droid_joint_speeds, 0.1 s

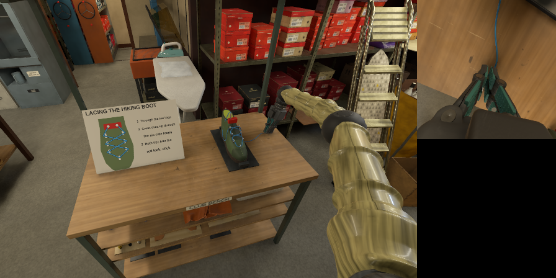R joints 84 49 73 35 -60 -81 -114, 867 -696 23, -3 26 -96, 100 8 0, 5. Torso joints 657. Camera 130 -32 716, 72 -28 -63, -36 -93 0

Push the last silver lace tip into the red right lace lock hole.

[0.12, 0.09, -0.05, 0.17, -0.03, -0.02, 0.10, 1.00, 0.001]
